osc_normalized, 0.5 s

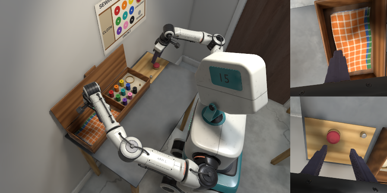R 467 -456 118, 25 -6 -97, 23 97 0, 60. L 591 95 132, 0 0 -100, 97 -24 0, 0. Base. Camera 200 529 1107, 19 -55 -81, -94 -34 1

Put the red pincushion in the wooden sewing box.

[-0.020, -0.113, -0.220, 0.000, 0.000, 0.000, 0.06, 0.000, 0.000, 0.000, 0.000, 0.000, 0.000, 1.00, 0.000, 0.000, 0.000]
